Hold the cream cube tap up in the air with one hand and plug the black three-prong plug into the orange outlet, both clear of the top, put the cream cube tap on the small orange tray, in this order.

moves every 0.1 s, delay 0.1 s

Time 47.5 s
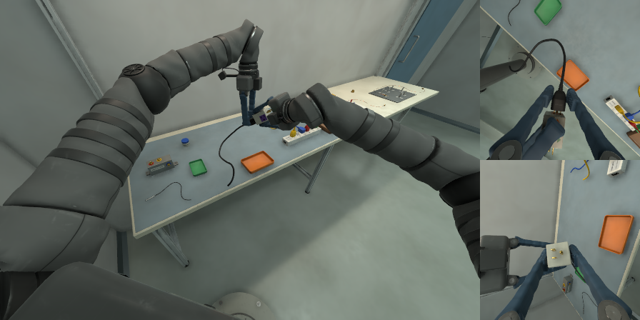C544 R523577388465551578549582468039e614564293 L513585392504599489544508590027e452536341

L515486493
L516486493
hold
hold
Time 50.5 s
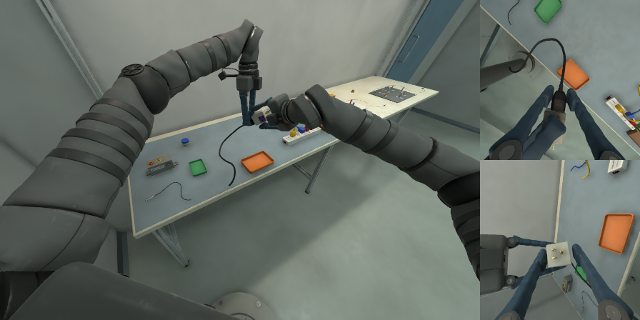C544 R521578388464551578548582469054e613564293 L513586391505599489544508590027e451536341

R505494491
R512486482
R518480474 L500500500
R527475467 L501501501501503500500
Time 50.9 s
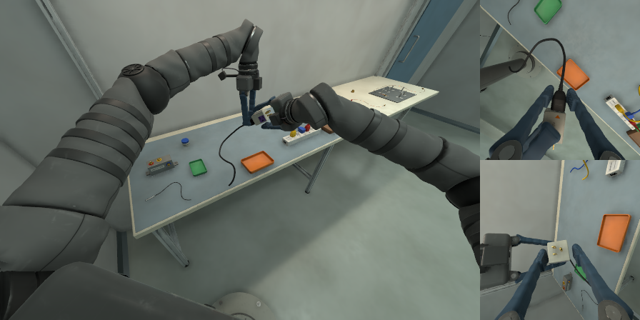C544 R523576385464551578548582469054e615563292 L513586391505599489544508590027e451536341

R535475464 L502503502502506500500
R542477464 L504505503504511501500
R546480466 L506507503505514501500
R546483470 L507508504507518501500
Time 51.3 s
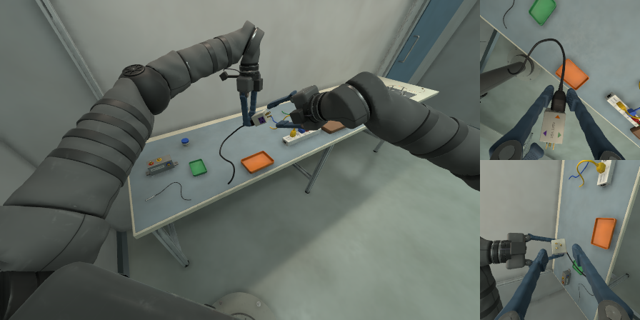C544 R533568374464551578548582469054e626559283 L513586392504599491549506587027e452536341

R542486474 L508509505508520500500
R532489480 L508510506508522500500
R522493487 L509510506508522500500
R512496493 L509511506509523501500
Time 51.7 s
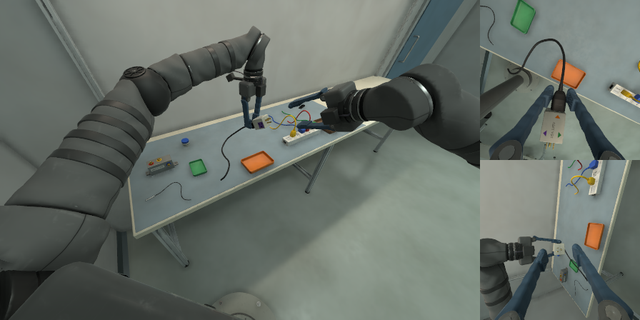C544 R548563363464551578548582469054e637557269 L516590394502600500570499572027e451537341

L509510506509523500500
L509510506509523500500
L509510506509523500500e494510502
L509510506509522500500
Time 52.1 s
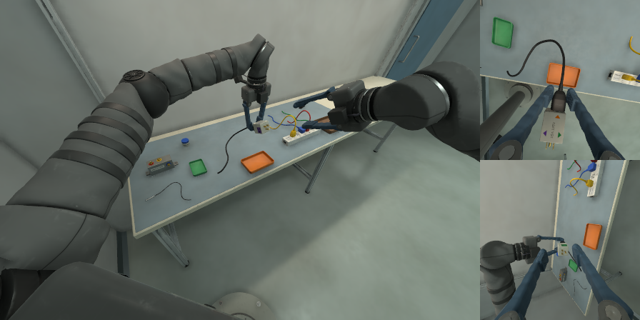C544 R551562362464551578548582469054e639557266 L519593395503600509585493553027e450539342

L509511506509522500500
L509510506509522500500
L510510506509523501500
L510510506509523501500
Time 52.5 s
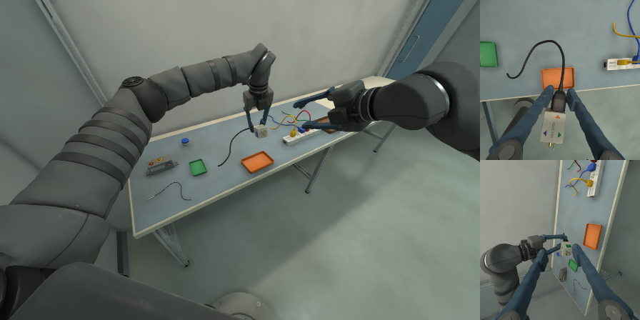C544 R551562362464551578548582469054e639556266 L523597398507598519596489525027e448542342

L510510506509523501500
L510510506509523500500
L510510505509523500500
L510510505509523500500
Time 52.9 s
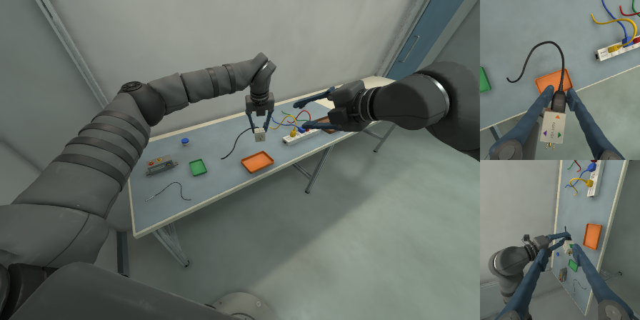C544 R551562362464551578548582469054e639556267 L526601400512596527599489496027e445545343

L509510505509522500500
L510510506509522500500
L510510505508523500500
L510511505509523501500
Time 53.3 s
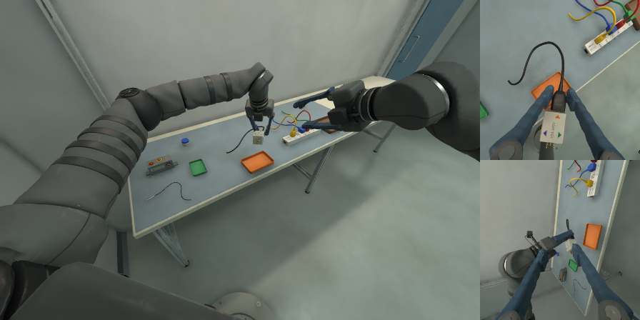C544 R551562362464551578548582469054e639557267 L530604401520592533595491469027e442548343

L510510505509523501500
L510512505509523500500
L510516505508522500500
L508531504507519500500
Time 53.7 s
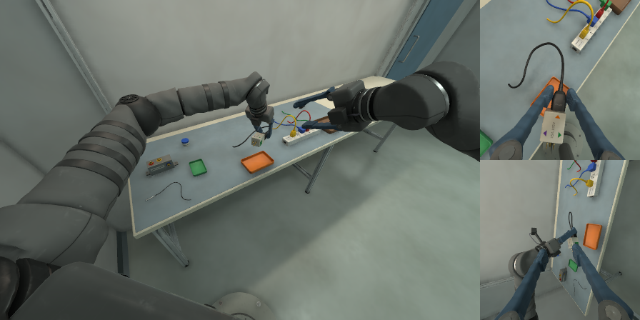C544 R551562362464551578548582469054e639557267 L533608403528589536583496444027e440552343

L506547503506515500500
L504559502504509500500
L501559501
L500548500
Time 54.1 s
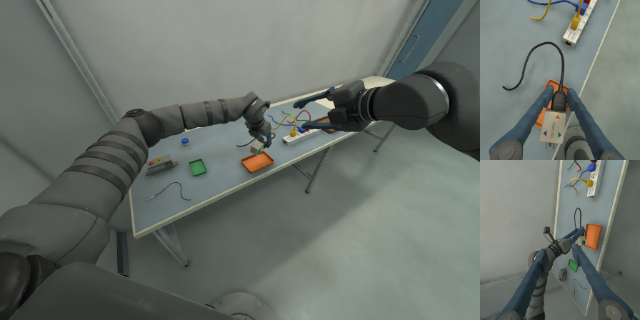C544 R551562362464551578548582469054e639556266 L535624404534587536572500431027e438561343

L500533500
L500518500
hold
hold
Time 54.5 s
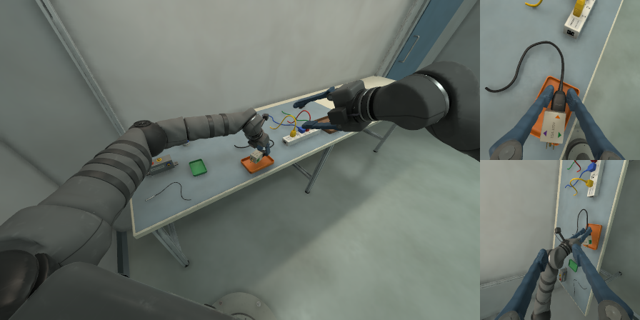C544 R551562362464551578548582469054e639556267 L535635404535587536572500431027e439569342

hold
hold
L500505499
L500510499
L500519500
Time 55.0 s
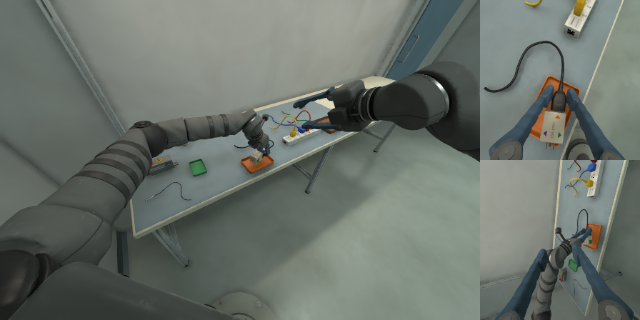C544 R551562362464551578548582469054e639556267 L535636404534587536572500431027e439570342

L500524500
L500523500
L501518500
hold
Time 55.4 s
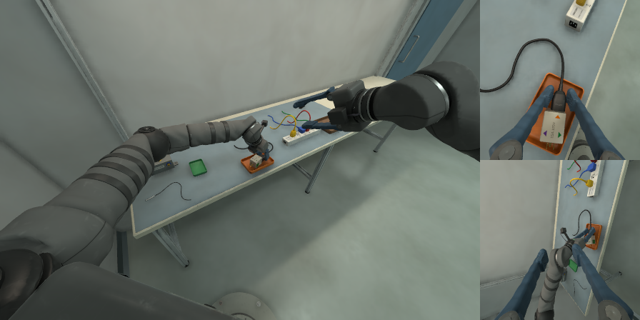C544 R551562362464551578548582469054e639556267 L535643404534587536572500431027e440573342

L500504500
hold
hold
L500500500
hold
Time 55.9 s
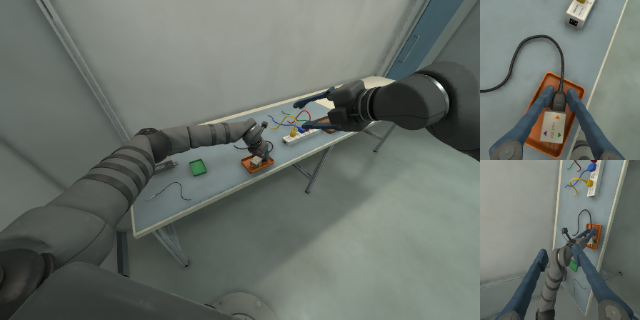C544 R551562362464551578548582469054e639556267 L535644404534587536572500431027e440575342

hold
hold
L500500500
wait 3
L500500500500500500518
hold
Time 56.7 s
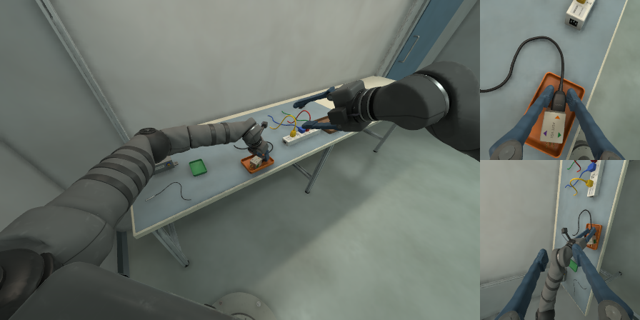C544 R551562362464551578548582469054e639556267 L535644404535587536572500431027e440574342

hold
hold
hold
L500495500
L500488500
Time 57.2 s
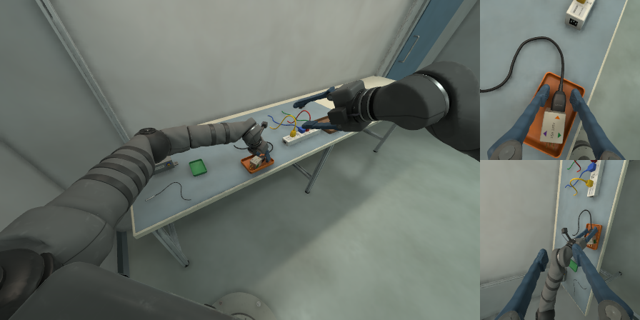C544 R551562362464551578548582469054e639556267 L535644404535587536572500431045e440575342

L499473499
L497459497
L494450494
L493450492
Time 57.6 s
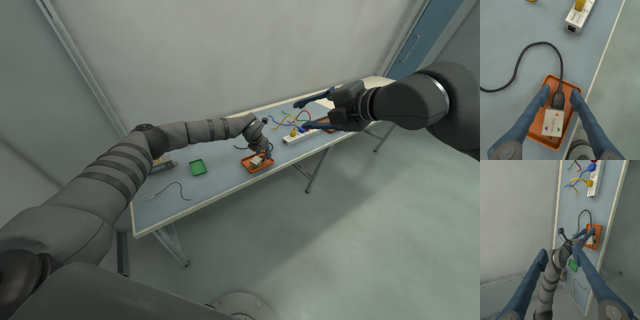C544 R551562362464551578548582469054e639556267 L535637404535586536572500431045e438570342

L493460493
L495473495
L497486497
hold
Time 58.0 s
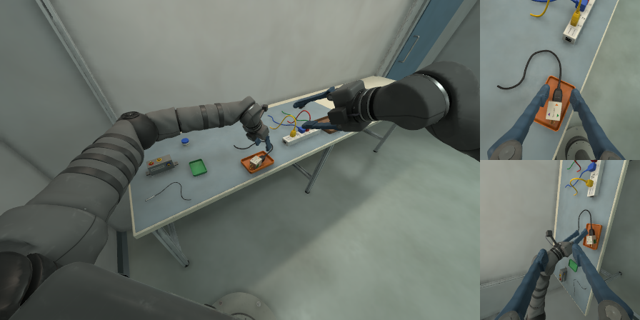C544 R551562362464551578548582469054e639557267 L533622402535586537572500431045e434562343

hold
hold
hold
hold
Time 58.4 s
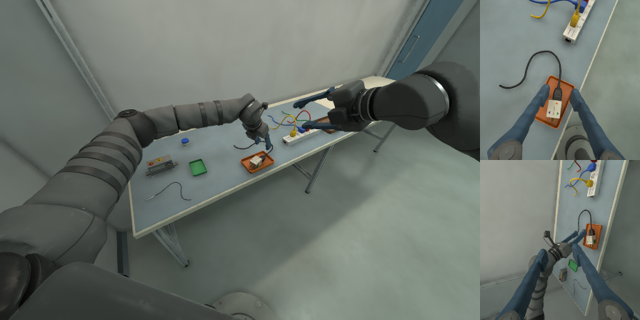C544 R551562362464551578548582469054e639556267 L532621401535587536572500431045e434561343

hold
hold
hold
hold
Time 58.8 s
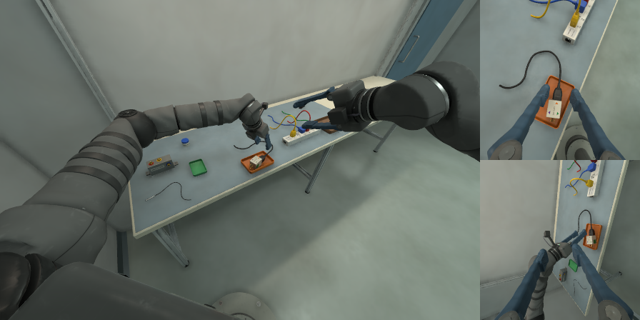C544 R551562362464551578548582469054e639556267 L532621401535587536572500431045e434561343

hold
hold
hold
hold
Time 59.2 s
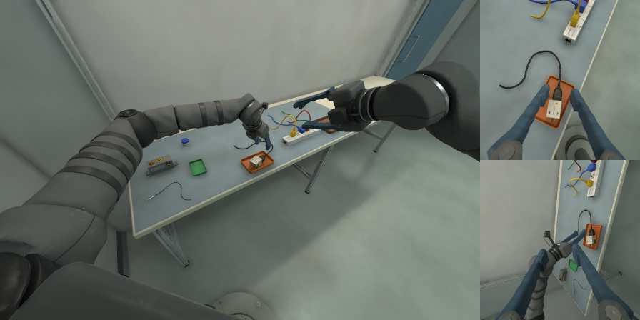C544 R551562362464551578548582469054e639556267 L532621401535587536572500431045e434561343

done
